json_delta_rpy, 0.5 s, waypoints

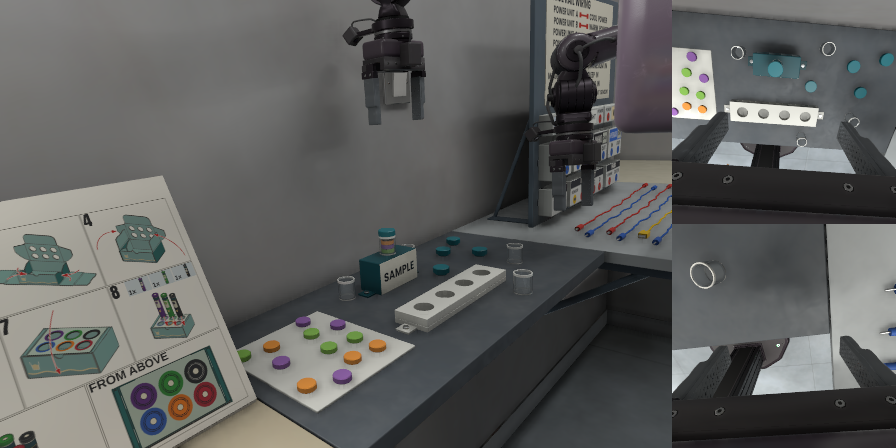R 319 -364 110, -8 12 -99, -9 -99 -11, 110. L 509 -59 310, 0 0 -100, 0 -100 0, 110. Base. Camera -10 601 324, 71 -67 -23, -70 -71 -9

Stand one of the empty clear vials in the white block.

{"right": {"position": {"x": 17.2, "y": 93.9, "z": -19.2}, "rotation": {"roll": -7.0, "pitch": -4.8, "yaw": 13.4}}, "left": {"position": {"x": 2.2, "y": 4.2, "z": -4.2}}, "base": {"forward": 0.0, "left": -0.1, "turn_left": 0.0}}
